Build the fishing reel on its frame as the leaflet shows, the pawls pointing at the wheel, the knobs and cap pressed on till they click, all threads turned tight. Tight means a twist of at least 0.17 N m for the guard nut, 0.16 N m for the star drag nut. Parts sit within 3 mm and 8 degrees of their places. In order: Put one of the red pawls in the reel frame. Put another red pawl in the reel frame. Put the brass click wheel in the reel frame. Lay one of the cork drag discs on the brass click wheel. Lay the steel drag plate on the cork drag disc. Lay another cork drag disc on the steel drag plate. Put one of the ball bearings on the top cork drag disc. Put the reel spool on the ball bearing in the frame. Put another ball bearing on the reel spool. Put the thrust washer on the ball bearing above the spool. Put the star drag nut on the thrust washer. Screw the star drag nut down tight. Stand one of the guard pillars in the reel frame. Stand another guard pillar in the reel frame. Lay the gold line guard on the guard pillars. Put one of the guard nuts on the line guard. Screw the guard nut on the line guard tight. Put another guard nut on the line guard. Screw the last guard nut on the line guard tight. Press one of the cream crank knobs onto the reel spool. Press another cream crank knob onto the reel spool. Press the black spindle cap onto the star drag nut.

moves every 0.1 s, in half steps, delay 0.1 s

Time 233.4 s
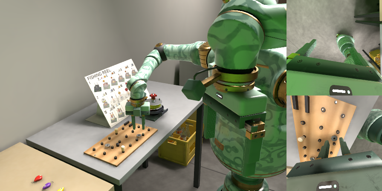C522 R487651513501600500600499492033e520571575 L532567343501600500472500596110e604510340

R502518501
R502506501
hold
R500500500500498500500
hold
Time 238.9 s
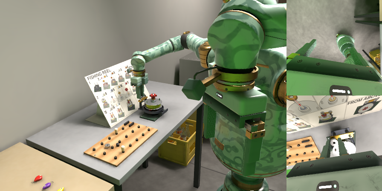C522 R489638583501600499555500583023e558560592 L532567343501600500472500596110e604509340

hold
hold
R501504498
R501508498
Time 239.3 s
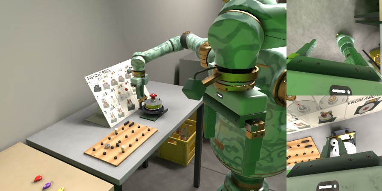C522 R489639583501600499555500583023e557561592 L532567343501600500472500596110e604509340

R500510500
R500508500500508500500
R500504500499544502500
R500502500499584502500
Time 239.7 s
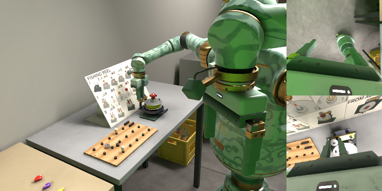C522 R489640583501600500560500580023e557561592 L532567343501600500472500596110e604509340

R500500500500606500500e508510502
R500500500500612500500
R500498500499614502500
R502496501499612502500
